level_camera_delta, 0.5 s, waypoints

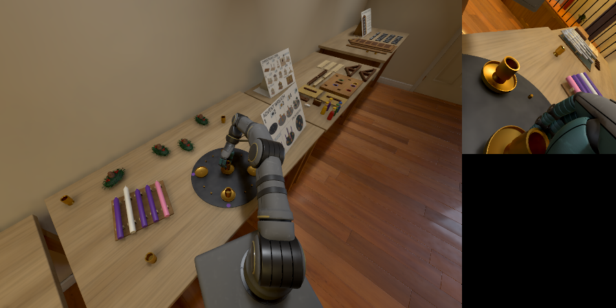R -17 677 546, 0 100 -1, -65 0 -76, 24, tips 14 21 104, 18 59 105, 3 57 105. Base. Head -22 48. Camera 765, 0 74 67, 100 0 0

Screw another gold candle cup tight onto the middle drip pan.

R500504500500500500485t500515496i500490498m501496499 B500500500
